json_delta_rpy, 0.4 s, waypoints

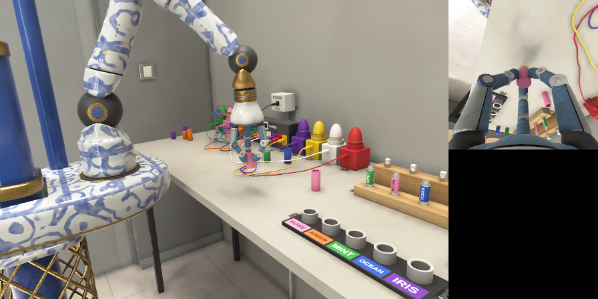R 390 -195 112, 1 -1 -100, 100 -1 1, 19, tips 0 -16 147, 16 9 148, -15 9 147. Base. Camera -74 -894 360, 47 84 -26, 86 -50 -7

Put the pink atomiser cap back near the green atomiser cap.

{"arm": {"position": {"x": 52.1, "y": 147.6, "z": -2.2}, "rotation": {"roll": 0.4, "pitch": 0.0, "yaw": 0.1}, "grip": 0.03, "thumb": {"thumb_x": 0.0, "thumb_y": 7.9, "thumb_z": -3.3}, "index": {"index_x": -19.0, "index_y": -8.0, "index_z": -10.0}, "middle": {"middle_x": 19.0, "middle_y": -6.7, "middle_z": -9.6}}, "base": {"forward": 0.0, "left": 0.2, "turn_left": 0.0}}
